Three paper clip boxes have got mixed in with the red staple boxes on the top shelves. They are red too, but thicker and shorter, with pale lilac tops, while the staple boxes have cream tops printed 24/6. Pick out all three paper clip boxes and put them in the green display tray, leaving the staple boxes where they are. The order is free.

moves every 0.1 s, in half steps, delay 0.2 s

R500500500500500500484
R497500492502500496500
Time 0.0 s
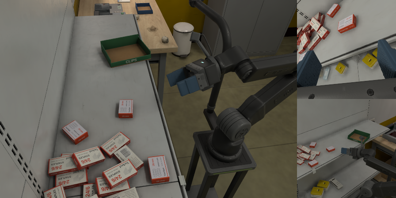C542 R518603379409527470483542589094

R492500474506498492500
R488506450511498485500
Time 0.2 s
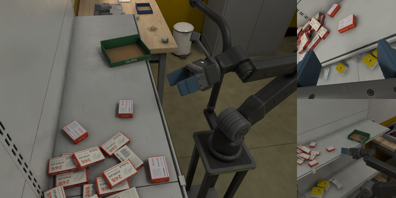C542 R517603378409528470484542589094

R485508432516498481500
R484508424519498478500
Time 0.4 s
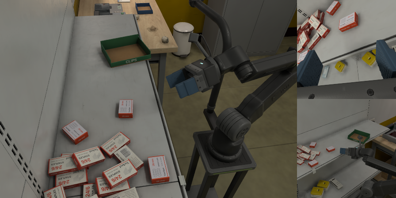C542 R516604374411534470485539591080

R484506426521496474500
R485506432520496472500
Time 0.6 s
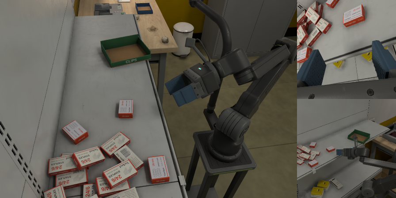C542 R514605366414543472487534593078

R486506436521496470500
R486508436521494470500
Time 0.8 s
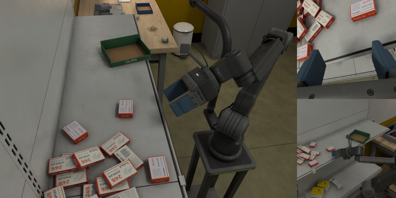C542 R513605358419554475489528595078

R486508436521492470500
R485506438520492472500
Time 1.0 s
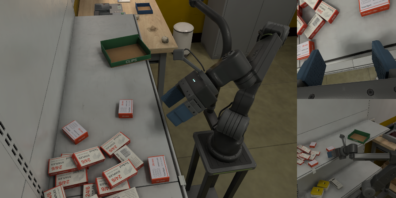C542 R511606352426564478490522597078

R485504438518492471500
R486506436518492471500
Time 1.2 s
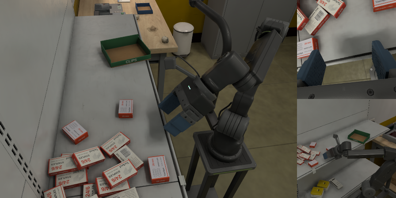C542 R510607345434573482490516598078

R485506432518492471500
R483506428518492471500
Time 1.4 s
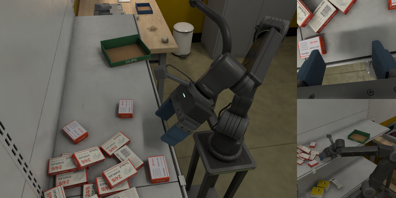C542 R508607339443581485488510599078

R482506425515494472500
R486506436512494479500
